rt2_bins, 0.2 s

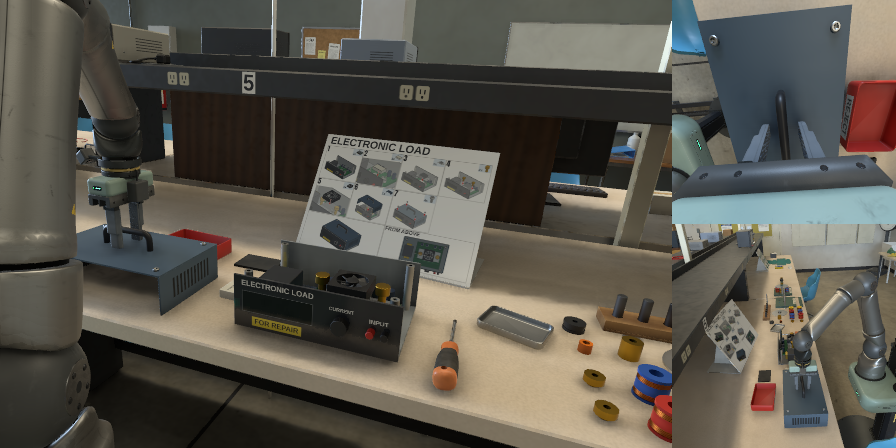R 438 238 91, 0 0 -100, 100 -1 0, 40. Base. Camera -194 -362 388, 91 28 -30, 31 -95 6

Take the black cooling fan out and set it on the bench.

0 128 127 138 128 128 128 163 128 128 128
